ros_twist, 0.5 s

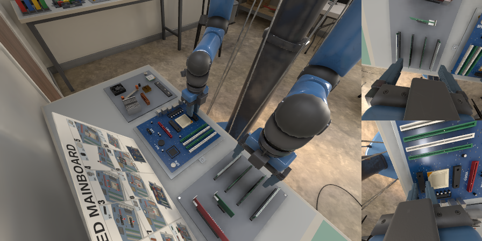R 343 -44 47, 0 0 -100, 100 0 0, 22. L 399 262 126, 0 0 -100, 0 -100 0, 94. Base. Camera 675 271 556, -40 -47 -78, -78 62 3

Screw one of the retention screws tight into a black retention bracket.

right_twist: {linear: {x: -0.007, y: -0.185, z: 0.039}, angular: {x: 0.00, y: 0.00, z: 0.00}}
right_gripper: {position: 0.022}
left_twist: {linear: {x: 0.000, y: 0.000, z: 0.000}, angular: {x: 0.00, y: 0.00, z: 0.00}}
left_gripper: {position: 0.094}
cmd_vel: {linear: {x: 0.000, y: 0.000}, angular: {z: 0.000}}
